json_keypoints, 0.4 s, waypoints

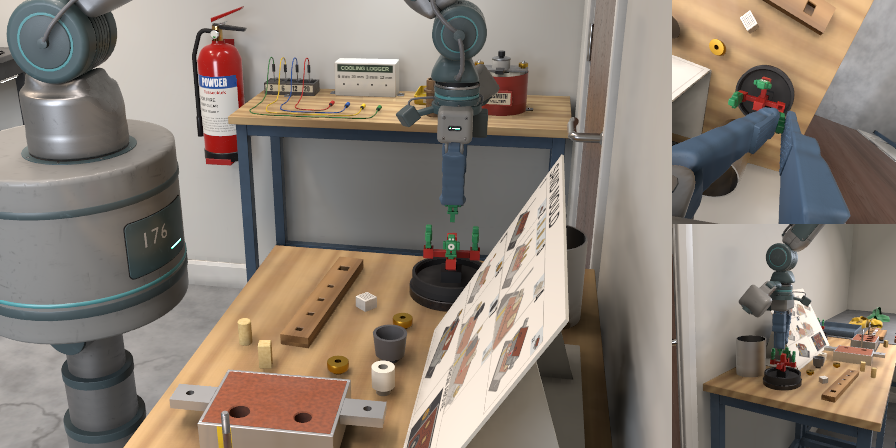R 588 158 137, -1 -1 -100, -26 97 0, 8. Camera 912 -981 582, -38 84 -38, 91 40 -3
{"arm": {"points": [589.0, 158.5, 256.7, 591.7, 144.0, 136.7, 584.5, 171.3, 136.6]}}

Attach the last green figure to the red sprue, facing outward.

{"arm": {"points": [588.6, 158.5, 235.2, 591.8, 146.0, 115.2, 585.0, 171.0, 115.2]}}
